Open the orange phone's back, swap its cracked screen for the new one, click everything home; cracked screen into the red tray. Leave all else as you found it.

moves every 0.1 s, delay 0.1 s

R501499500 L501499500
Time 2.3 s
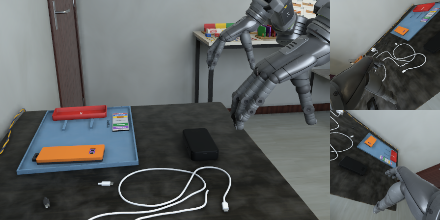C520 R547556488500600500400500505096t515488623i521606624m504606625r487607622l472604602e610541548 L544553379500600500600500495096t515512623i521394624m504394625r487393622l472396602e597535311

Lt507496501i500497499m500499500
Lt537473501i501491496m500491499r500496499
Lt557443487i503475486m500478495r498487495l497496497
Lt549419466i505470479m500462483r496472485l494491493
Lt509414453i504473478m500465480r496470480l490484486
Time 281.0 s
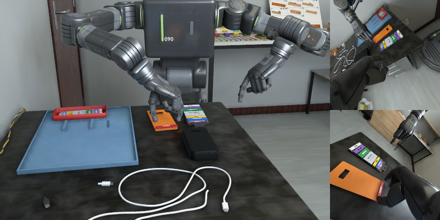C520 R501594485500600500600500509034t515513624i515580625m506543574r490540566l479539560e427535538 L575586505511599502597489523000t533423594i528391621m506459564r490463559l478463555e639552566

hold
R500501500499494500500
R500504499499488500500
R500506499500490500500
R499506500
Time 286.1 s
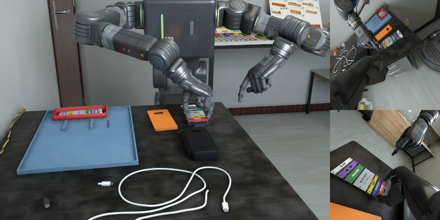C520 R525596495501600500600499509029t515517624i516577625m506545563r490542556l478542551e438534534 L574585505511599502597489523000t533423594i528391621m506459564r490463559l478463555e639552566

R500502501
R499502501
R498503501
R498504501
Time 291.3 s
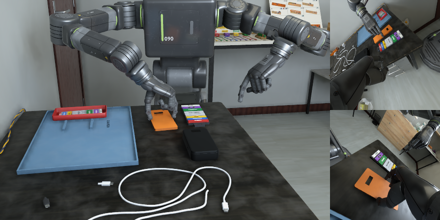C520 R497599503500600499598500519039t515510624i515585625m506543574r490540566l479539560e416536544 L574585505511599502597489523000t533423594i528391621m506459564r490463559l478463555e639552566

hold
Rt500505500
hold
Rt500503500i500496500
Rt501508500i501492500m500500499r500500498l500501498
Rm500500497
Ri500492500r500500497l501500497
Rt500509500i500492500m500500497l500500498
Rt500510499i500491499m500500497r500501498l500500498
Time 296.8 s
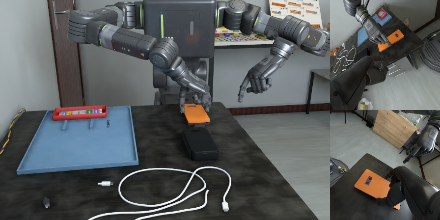C520 R524597512498599513600500510044t515507625i515588625m507543574r490541562l478540557e433533535 L575586505511599502597489523000t533423594i528391621m506459564r490463559l478463555e639552566

Rt500501500i500498500r500500502
Rt500503500r500500502l501500501
Ri500499500
R499499501
Rl500499501
R495494501499500500500
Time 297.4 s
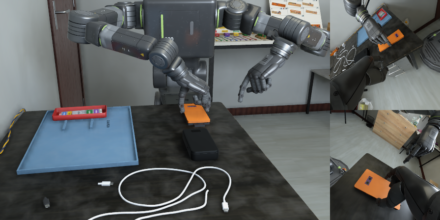C520 R524597512498599513600500510043t515507624i515587625m507543574r490541566l479540559e433533535 L575585505511599502597489523000t533423594i528391621m506459564r490463559l478463555e639552566

R487486501497500500500
R473481500495500499500 L492500502500501500500
R459483500493500499500e463488517 L478503505500502500500
R455488500493501499500e462490520 L462507507500504500500
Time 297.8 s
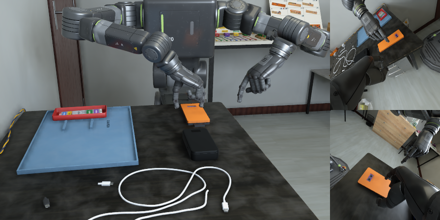C520 R517592512499600508600500510043t515507624i515587625m507543574r490541566l478539560e428531537 L573586505511599502597489522000t533423594i528391621m506459564r490463559l478463555e639553565

R462491500494501499500e469493518 L449509509500506500500
R476494500496500499500 L443510510500506500500e473514473
R490497500 L444511510500506500500e470514473
R498498501 L452509509500505500500e472512477
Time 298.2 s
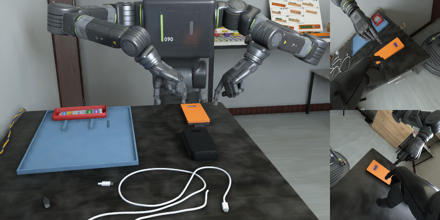C520 R504589511501600500600499509043t515507624i515586625m507543574r490541566l478539560e415528544 L553590508512599502598488515000t533423594i528391621m506459564r490463559l478463555e631558556

R500500501500500501500 L463507508500504501500e477510483
L477505505499503501500
L490506502
L498508501500500500500
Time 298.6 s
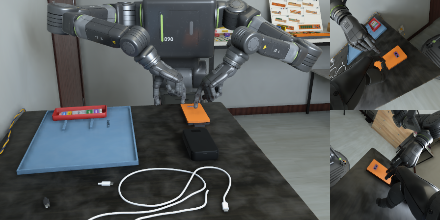C520 R503589510500600500600500509043t515507624i515586625m507543574r490541566l478539560e414527544 L539593510511599501599489510000t533423594i528391621m506459564r490463559l478463555e622562549

L501509501
L501509501
L502511501
L504514502
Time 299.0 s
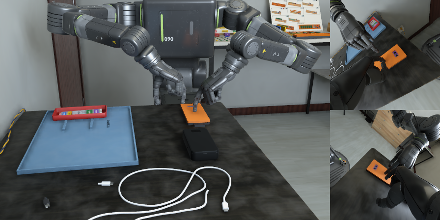C520 R504589511500600500600500509043t515507624i515586625m507543574r490541566l478539560e414527544 L539596510510599501599490510000t533423594i529390621m506459564r490463559l478463555e621563550

L505518502
R499499500 L505522502
R499499500 L506525502i500502501
L505526503i499503502
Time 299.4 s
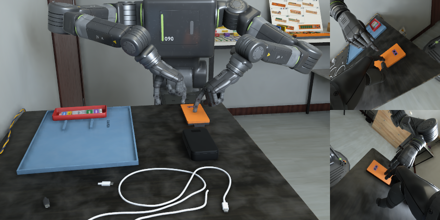C520 R504589511500600500600500509043t515507624i515586625m507543574r490541566l478539560e415527544 L541598510505600500599495510000t533423594i530384618m506459564r490463559l478463555e624564553

Li498510505
hold
hold
Li496523511
Li497522511
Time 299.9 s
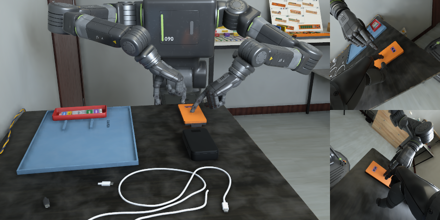C520 R504589511500600500600500509043t515507624i515586625m507543574r490541566l478539560e415528544 L541600510502600500599498510000t533423594i531375614m506459564r490463559l478463555e625566555

R499499499 Li496526511
R498499498 Li496528511
Li496529511
Li496530511
Li496531511
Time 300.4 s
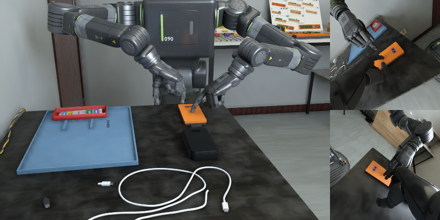C520 R503589511500600500600500509043t515507624i515586625m507543574r490541566l478539560e414528544 L541600510501600500599499510000t533423594i530378616m506459564r490463559l478463555e625566555

Li495533511
L503518503i495534511
L500514502i495536510
L495510501i495537510
L492507501i495536509
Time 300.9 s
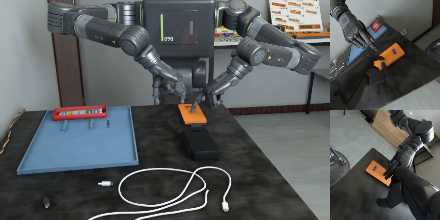C520 R503589511500600500600500509043t515507624i515586625m507543574r490541566l478539560e414528544 L539599510501600500599499510000t533423594i530383618m506459564r490463559l478463555e624566554

L492505501
L492504501i496529505
L494502500
L495499500
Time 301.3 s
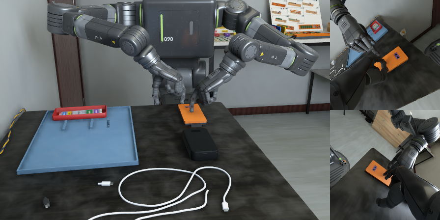C520 R503589510500600500600500509043t515507624i515586625m507543574r490541566l478539560e414528544 L534597510505600501599495510000t533423594i528400624m506459564r490463559l478463555e620565550

L497496500i497516501
L498491501i499505501
L502485501i500497500
L512485501499498498500i503481497
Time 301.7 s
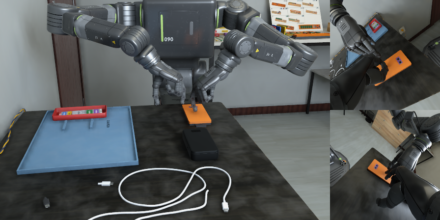C520 R503589510500600500600500509043t515507624i515586625m507543574r490541566l478539560e414527544 L533594509510599501599490510000t533423595i525414626m506459564r490463559l478463555e617564546

L524489500499496499500i503480496
L538491499500494500500i502484496
L547490499500492500500i501491497
L550489499500492500500
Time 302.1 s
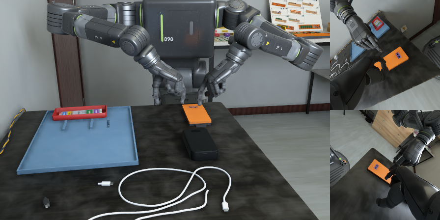C520 R503589510500600500600500509043t515507624i515586625m507543574r490541566l478539560e414527544 L545589509511599501598489516000t533423594i528394622m506459564r490463559l478463555e623561550

L545489499500493500500
L536492499501494500500
L526494500501496499500
L513497500500497499500
